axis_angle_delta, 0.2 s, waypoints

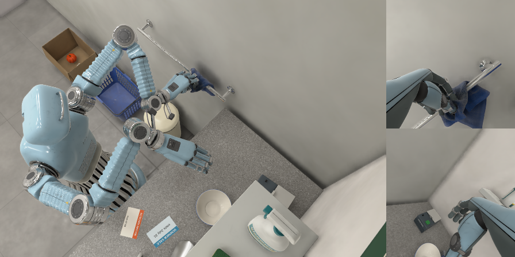R 580 40 1313, 0 0 -100, 100 0 0, 108, tips 16 23 126, 25 155 127, 7 155 127, -11 156 122, -28 156 103. L 465 435 1088, 18 33 -93, -45 -81 -38, 0, tips 15 -85 124, 25 -100 128, 7 -101 128, -11 -94 122, -27 -97 106. Camera 698 -274 2375, -12 37 -92, 96 27 -2

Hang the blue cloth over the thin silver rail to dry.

right position: 0.0 0.0 0.0
left position: 0.0 0.0 0.0; thumb: 0.2 -0.6 -0.3; index: -0.1 0.8 -0.3; middle: -0.1 0.6 -0.3; ring: 0.0 -0.3 0.0; little: 0.0 -0.3 0.0
